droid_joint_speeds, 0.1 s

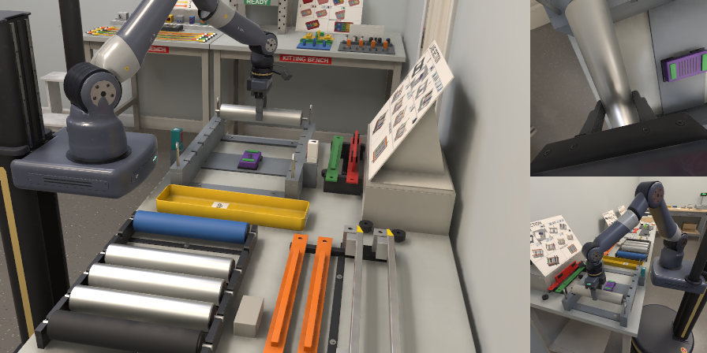R joints -50 51 69 0 60 50, 412 413 107, 0 0 -100, 0 -100 0, 49. Torso joints 570. Base. Camera 704 -1260 666, -15 90 -42, 98 17 3

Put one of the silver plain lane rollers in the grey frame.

[0.00, 0.00, 0.00, 0.00, 0.00, 0.00, 0.64, 0.000, 0.000, 0.000, 0.00]
